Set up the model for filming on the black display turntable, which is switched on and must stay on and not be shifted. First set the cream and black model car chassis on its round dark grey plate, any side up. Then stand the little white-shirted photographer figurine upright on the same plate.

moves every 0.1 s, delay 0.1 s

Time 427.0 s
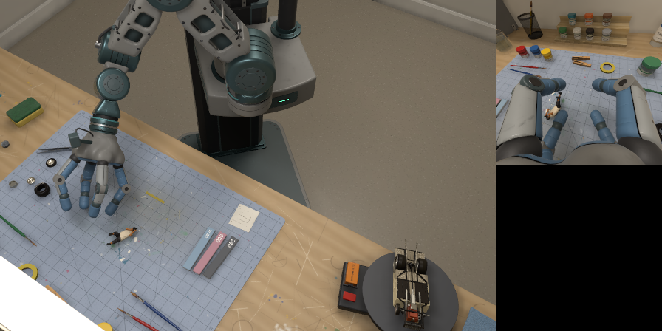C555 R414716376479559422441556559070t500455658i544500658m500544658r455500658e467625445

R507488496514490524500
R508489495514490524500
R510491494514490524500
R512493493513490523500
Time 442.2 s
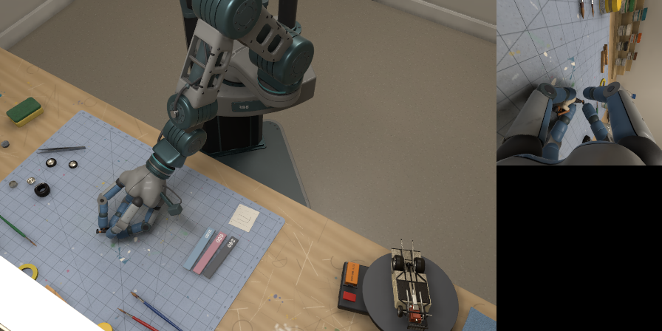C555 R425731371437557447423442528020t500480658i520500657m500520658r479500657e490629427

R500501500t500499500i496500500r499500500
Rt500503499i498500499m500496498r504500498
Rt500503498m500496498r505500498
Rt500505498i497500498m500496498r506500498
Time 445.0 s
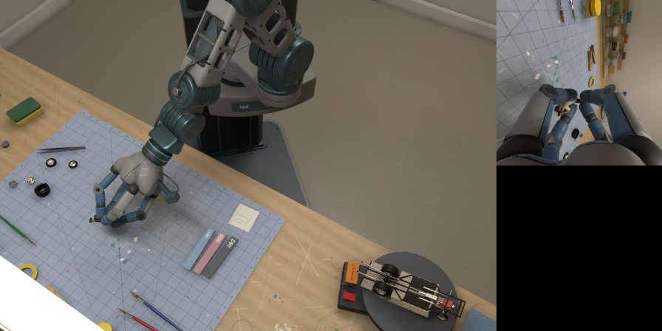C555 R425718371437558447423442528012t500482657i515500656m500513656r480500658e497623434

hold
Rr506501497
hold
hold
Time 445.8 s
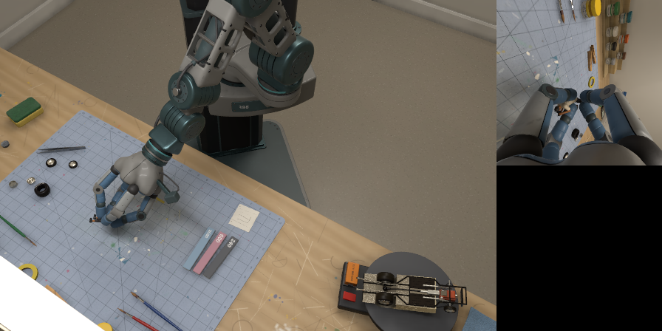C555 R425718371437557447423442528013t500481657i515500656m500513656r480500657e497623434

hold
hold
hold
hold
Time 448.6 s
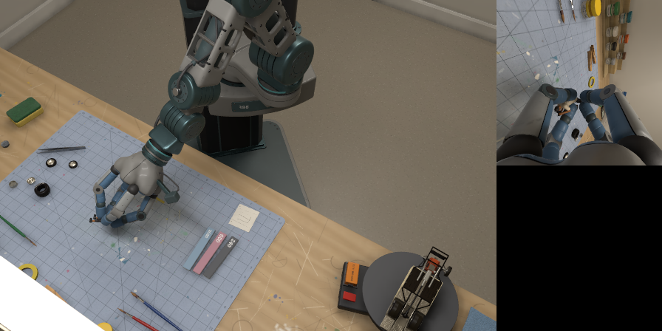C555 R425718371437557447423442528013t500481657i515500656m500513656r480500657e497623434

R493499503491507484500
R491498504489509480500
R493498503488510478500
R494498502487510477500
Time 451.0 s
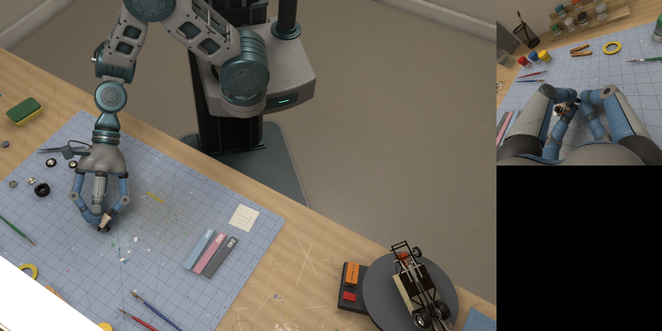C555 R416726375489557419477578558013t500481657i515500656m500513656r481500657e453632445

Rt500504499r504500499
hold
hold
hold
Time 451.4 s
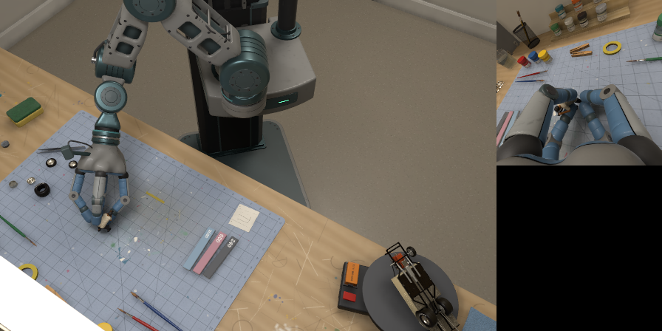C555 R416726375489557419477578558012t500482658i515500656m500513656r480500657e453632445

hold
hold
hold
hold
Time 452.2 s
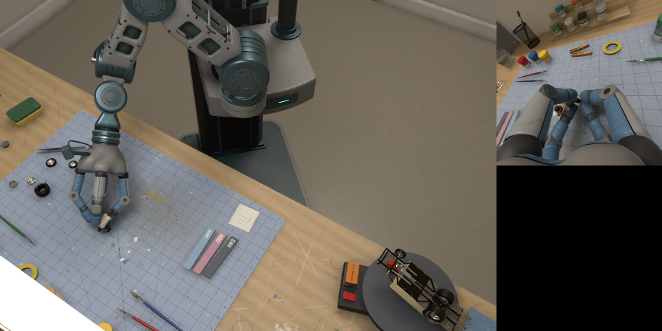C555 R416726375488557419477578558012t500482658i515500656m500513656r480500658e453632445

hold
hold
hold
hold
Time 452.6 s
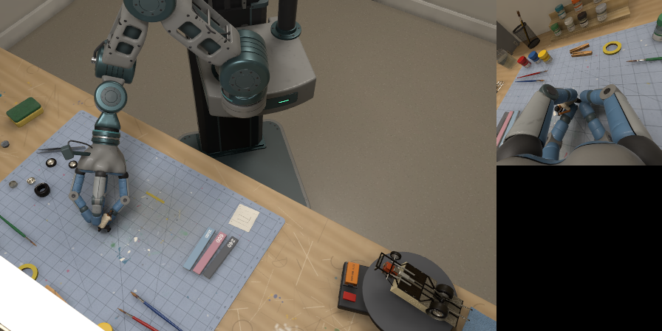C555 R416726375488557419477578558012t500482658i515500656m500513656r480500658e453632445

hold
hold
hold
hold
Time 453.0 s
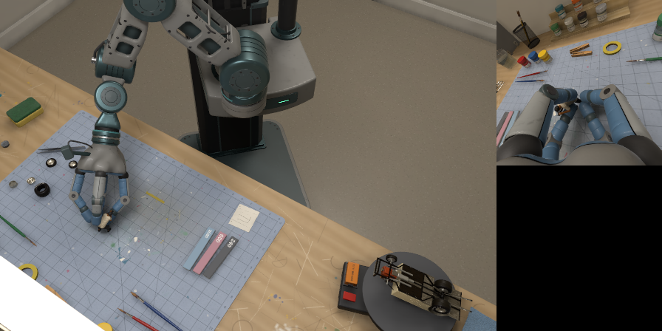C555 R416726375488557419477578558012t500482658i515500656m500513656r480500658e453632445

hold
hold
hold
hold
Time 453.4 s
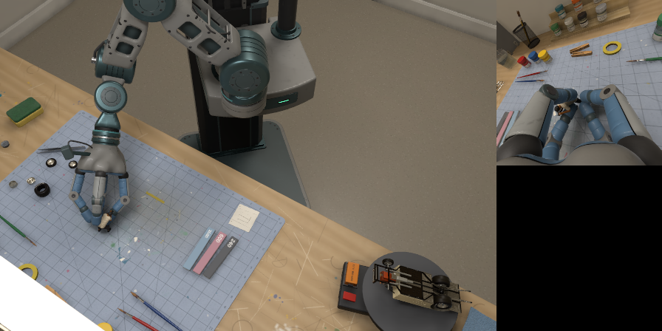C555 R416726375488557419477578558012t500482658i515500656m500513656r480500658e453632445

hold
hold
hold
hold
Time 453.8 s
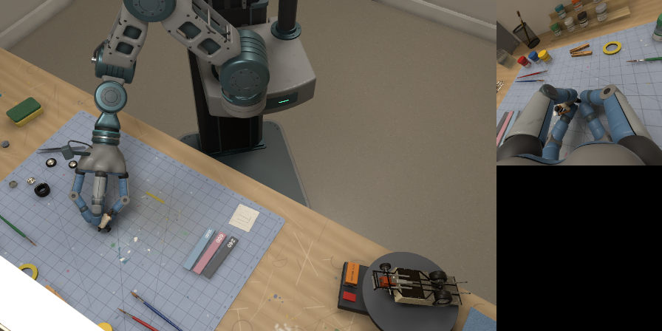C555 R416726375488557419477578558012t500482658i515500656m500513656r480500658e453632445

hold
hold
hold
hold
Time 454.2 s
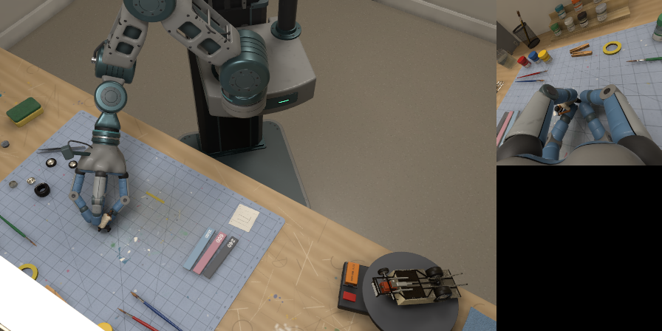C555 R416726375488557419477578558012t500482658i515500656m500513656r480500658e453632445

hold
hold
Rr505501498
hold
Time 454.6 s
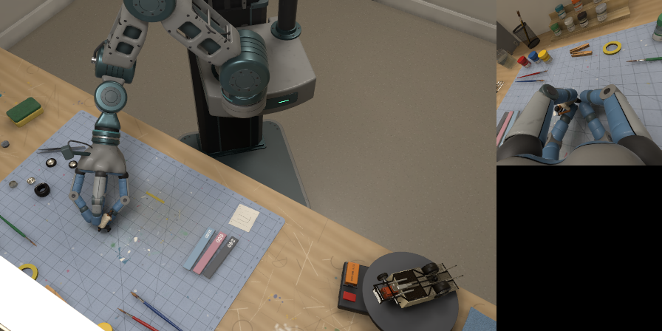C555 R416726375488557419477578558012t500482658i515500656m500513656r480500658e453632445

hold
hold
hold
hold
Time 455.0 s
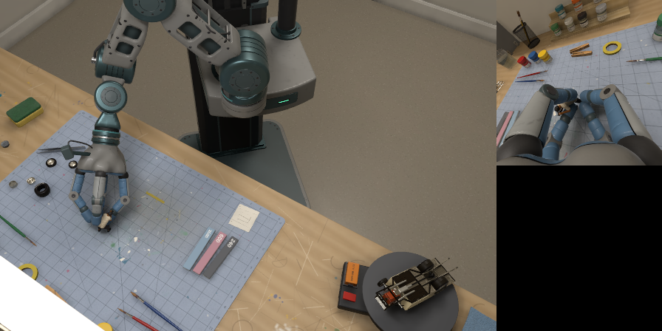C555 R416726375488557419477578558012t500482658i515500656m500513656r480500657e453632445

hold
hold
hold
hold
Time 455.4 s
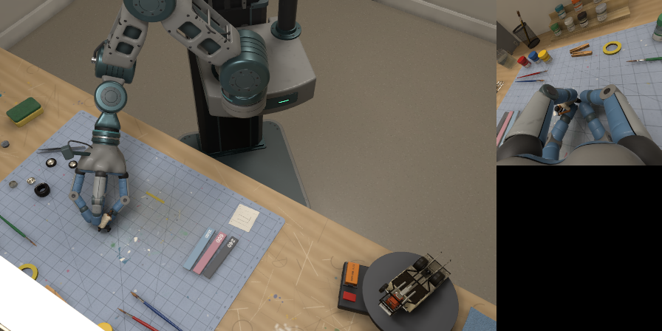C555 R416726375488557419477578558012t500482658i515500656m500513656r480500657e453632445

hold
Rr505501498
Rr505501498
Rr505501498
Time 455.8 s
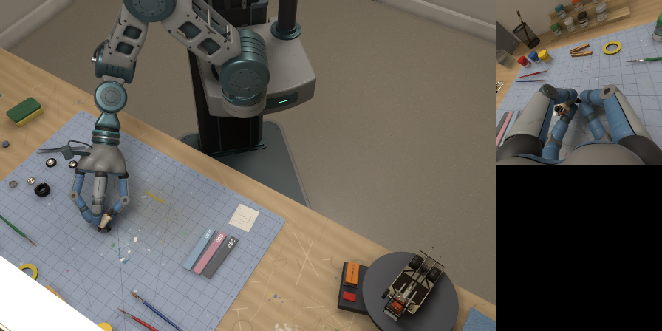C555 R416726375488557419477578558012t500482658i515500656m500513656r480500657e453632445

Rr505501498
Rr505501498
Rr505501498
Rr505501498
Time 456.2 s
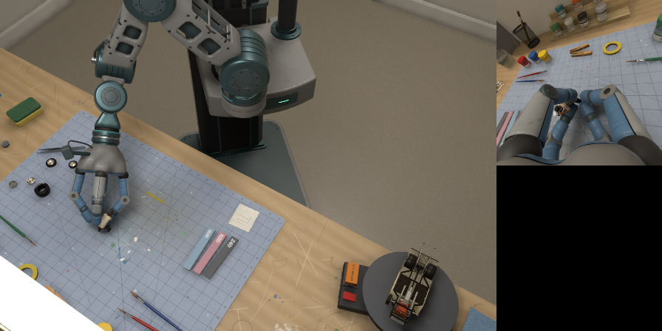C555 R416726375488557419477578558012t500482658i515500656m500513656r480500657e453632445

Rr505501498
Rr505501498
Rr505501498
Rr505501498
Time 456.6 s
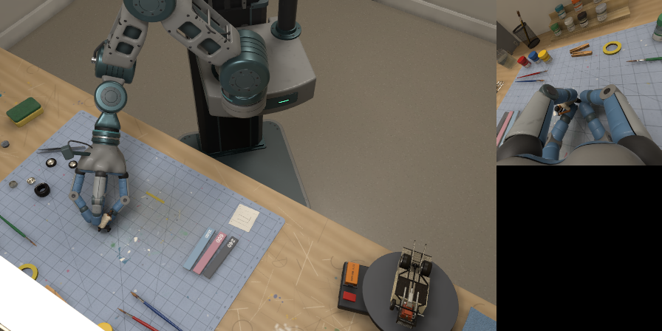C555 R416726375488557419477578558012t500482658i515500656m500513656r480500657e453632445

Rr505501498
Rr505501498
Rr505502498
Rr505502498
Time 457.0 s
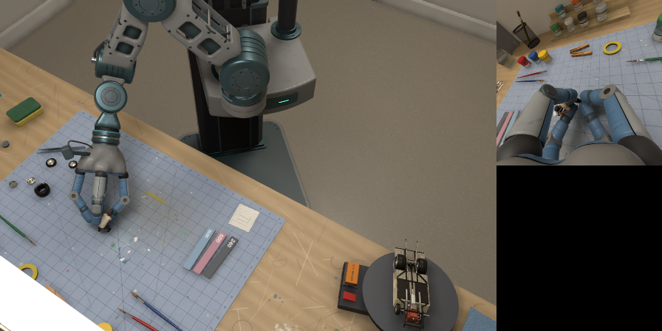C555 R416726375488557419477578558012t500482658i515500656m500513656r480500657e453632445

Rr505502498
Rr505502498
Rr505502498
Rr505502498
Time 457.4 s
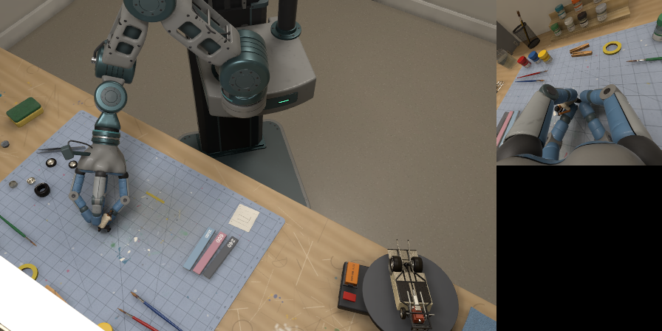C555 R416726375488557419477578558012t500482658i515500656m500513656r480500657e453632445

Rr505502498
Rr505502498
Rr505502498
Rr505502498
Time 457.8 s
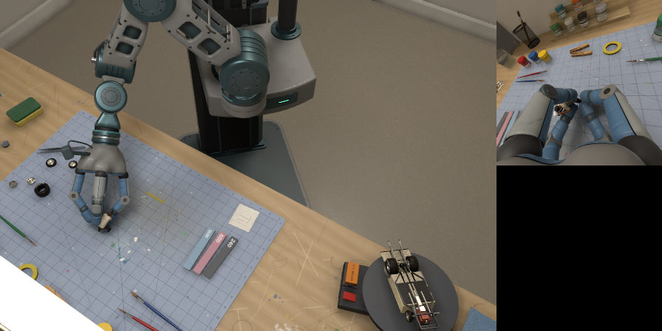C555 R416726375488557419477578558012t500482658i515500656m500513656r480500657e453632445

Rr505502498
Rr505502498
Rr505502498
Rr505502498
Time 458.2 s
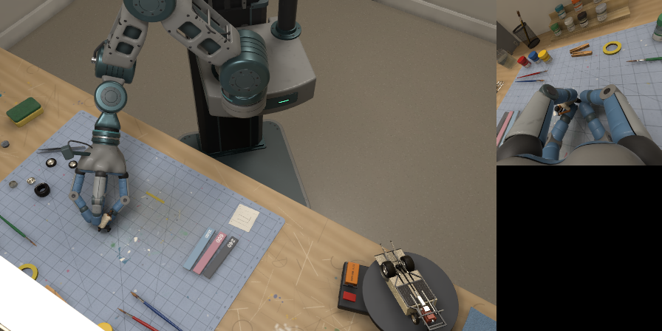C555 R416726375488557419477578558012t500482658i515500656m500513656r480500657e453632445

Rr505502498
Rr505502498
Rr505502498
Rr505502498
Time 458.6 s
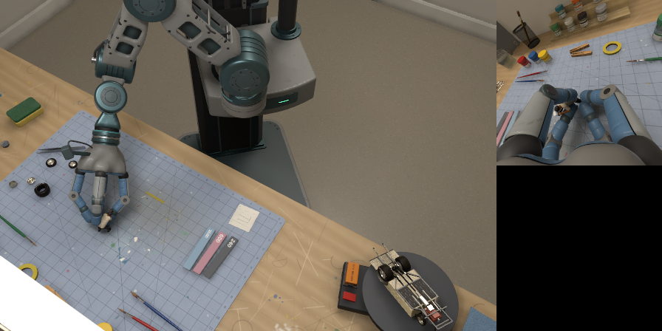C555 R416726375488557419477578558012t500482658i515500656m500513656r480500657e453632445

Rr505502498
Rr505502498
Rt500503499r505502498
Rr505502498
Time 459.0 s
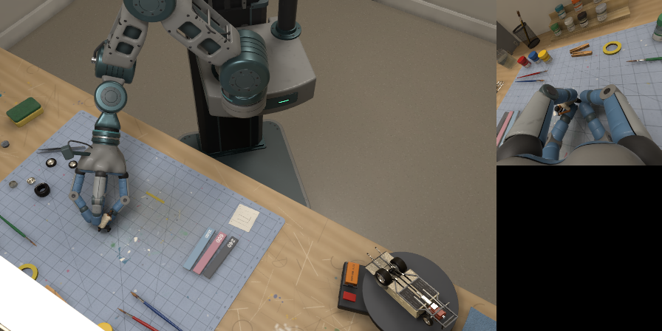C555 R416726375488557419477578558012t500482658i515500656m500513656r480500657e453632445

Rr505502498
Rr505502498
Rr505502498
Rr505502498
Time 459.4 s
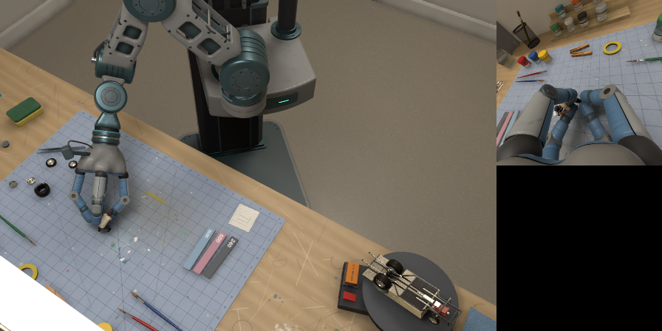C555 R416726375488557419477578558012t500482658i515500656m500513656r480500657e453632445

Rr505502498
Rr505502498
Rt500503498r505502498
Rr505502498
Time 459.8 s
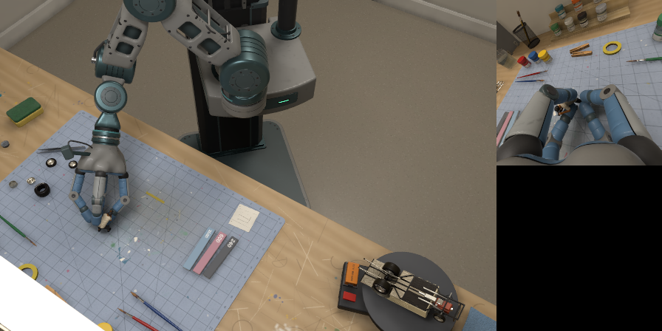C555 R416726375488557419477578558012t500482658i515500656m500513656r480500657e453632445

Rr505502498
Rr505502498
Rr505502498
Rr505502498
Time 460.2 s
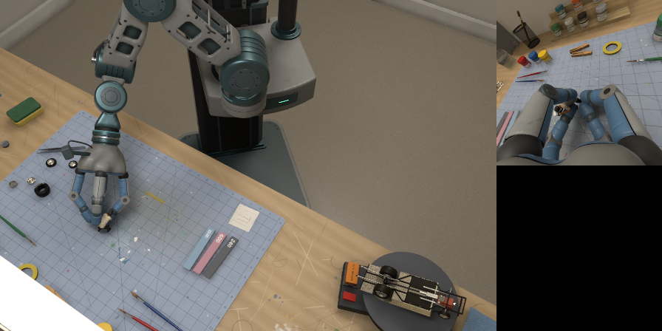C555 R416726375488557419477578558012t500482657i515500656m500513656r480500657e453632445

Rr505502498
Rr505502498
Rr505502498
Rr505502498
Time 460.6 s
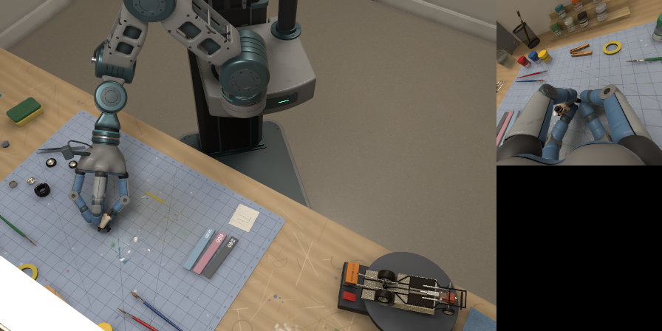C555 R416726375488557419477578558012t500482657i515500656m500513656r480500657e453632445

Rr505502498
Rr505502498
Rr505502498
Rr505502498
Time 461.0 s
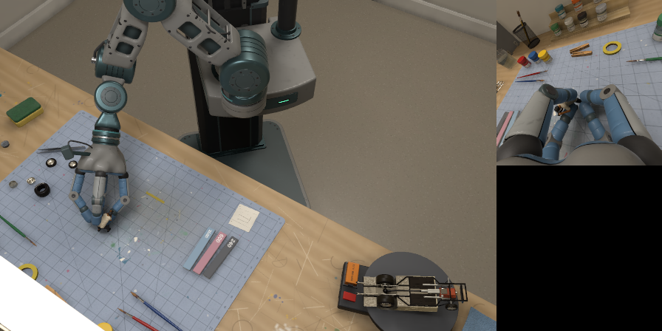C555 R416726375488557419477578558012t500482657i515500656m500513656r480500657e453632445

Rr505502498
Rr505502498
Rr505502498
Rr505502498
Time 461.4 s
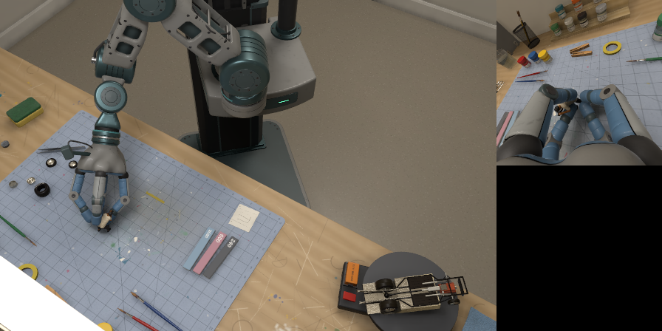C555 R416726375488557419477578558012t500482657i515500656m500513656r480500657e453632445

Rr505502498
Rr505502498
Rr505502498
Rr505502498
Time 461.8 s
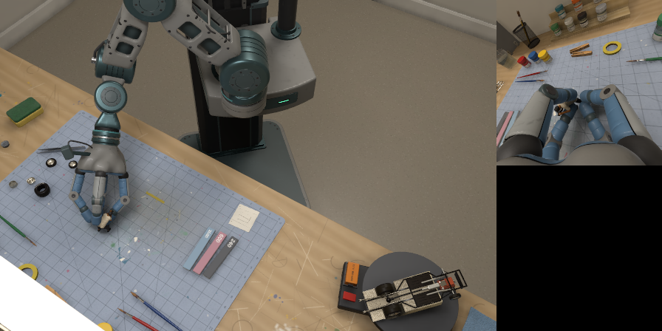C555 R416726375488557419477578558012t500482657i515500656m500513656r480500657e453632445

Rr505502498
Rr505502498
Rr505502498
Rr505502498
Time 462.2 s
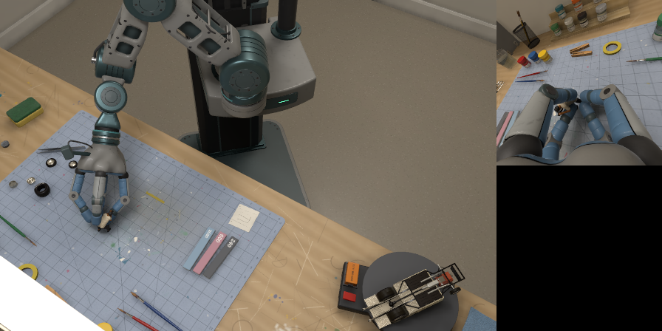C555 R416726375488557419477578558012t500482657i515500656m500513656r480500657e453632445

Rr505502498
Rr505502498
Rr505502498
Rr505502498
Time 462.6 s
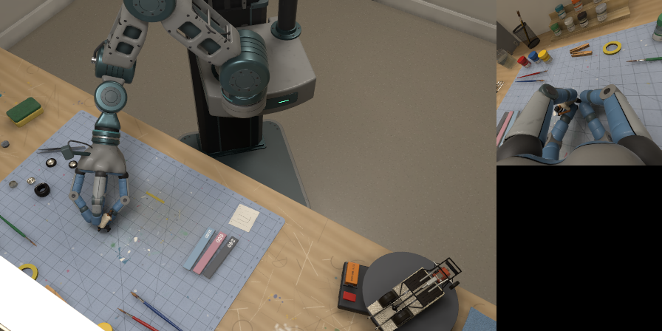C555 R416726375488557419477578558012t500482657i515500656m500513656r480500657e453632445

Rr505502498
Rr505502498
Rr505502498
Rr505502498
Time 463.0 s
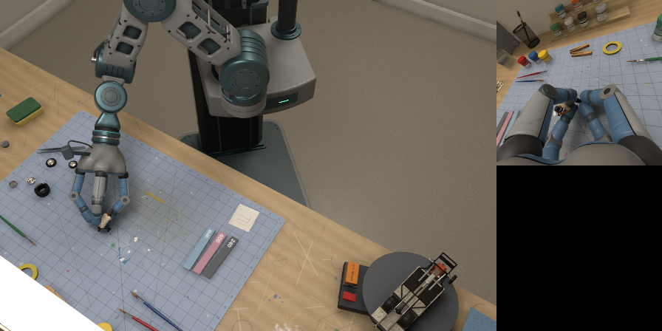C555 R416726375489557419477578558012t500482657i515500656m500513656r480500657e453632445

Rr505502498
Rr505502498
Rr505502498
Rr505502498
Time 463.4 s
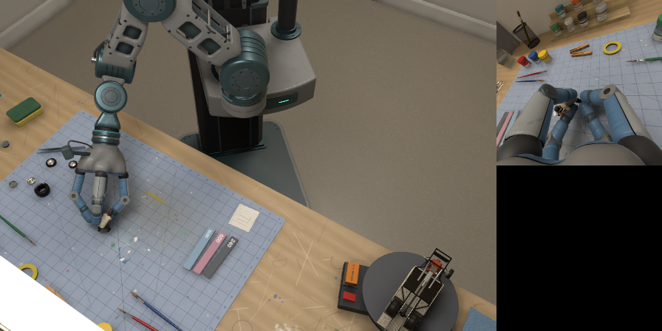C555 R416726375488557419477578558012t500482657i515500656m500513656r480500657e453632445

Rr505502498
Rr505502498
Rr505502498
Rr505502498
